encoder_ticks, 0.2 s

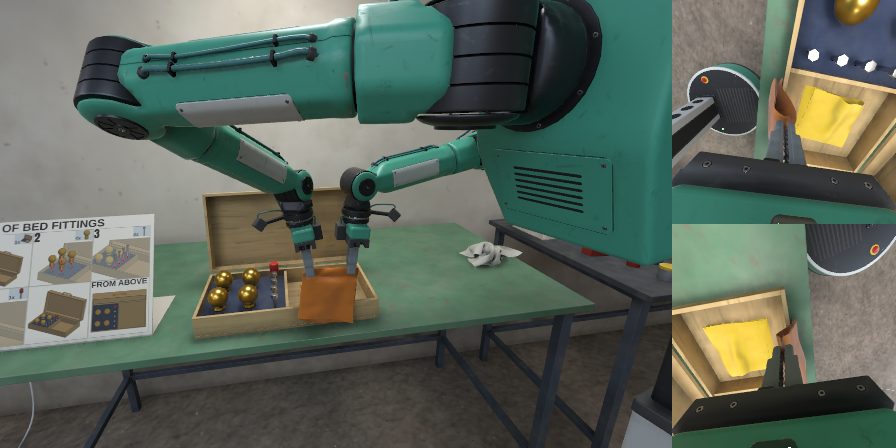R joints 71 -6 -98 82 71 -75 13, 471 196 141, 2 10 -100, -97 23 1, 4. L joints 90 57 -120 110 86 -57 -51, 492 295 145, -5 -13 -99, 97 -23 -2, 3. Torso joints 784. Base. Camera -210 522 494, 88 -37 -30, -40 -92 -2
2859,1985,928,2977,2858,1190,2200,4,3070,2698,679,3301,3028,1394,1468,3,784,0,0,2048

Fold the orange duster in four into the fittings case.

2854,1990,938,2939,2873,1197,2154,1,3060,2663,692,3251,3057,1384,1447,5,784,0,0,2048
